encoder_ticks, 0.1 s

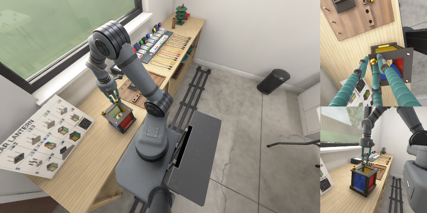R joints 76 -71 29 112 -11 45 -130, 442 -180 177, 0 0 -100, -92 -40 -1, 31. Torso joints 819. Base. Camera -31 106 838, 23 -48 -85, -90 -43 0
2910,1240,2376,3324,1918,2561,569,31,819,0,0,2048

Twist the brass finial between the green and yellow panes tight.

2908,1244,2375,3326,1920,2561,438,0,819,0,0,2048
